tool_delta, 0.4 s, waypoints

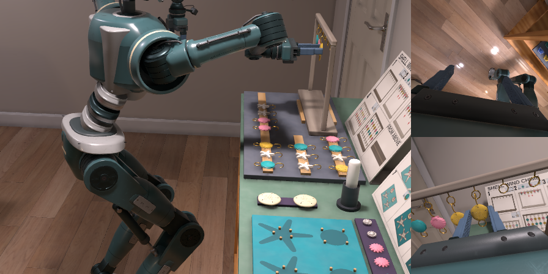R 378 470 1749, 100 -2 -3, -3 0 -100, 38. L -103 592 2212, 0 100 0, 42 0 -91, 110. Base. Camera 722, 1 41 91, 100 -2 0

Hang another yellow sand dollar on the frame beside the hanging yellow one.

R496501513500500500493 L500500500 B500500500
